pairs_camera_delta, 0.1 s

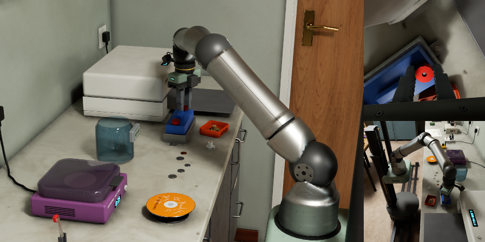R 7 -49 1997, -1 93 36, 67 -26 69, 25. Camera 752, 1 -93 -36

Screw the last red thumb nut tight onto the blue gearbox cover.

position x=+0 y=+1 z=+0 rotation rx=-0.2 ry=+24.2 rz=+9.4 grip=-25
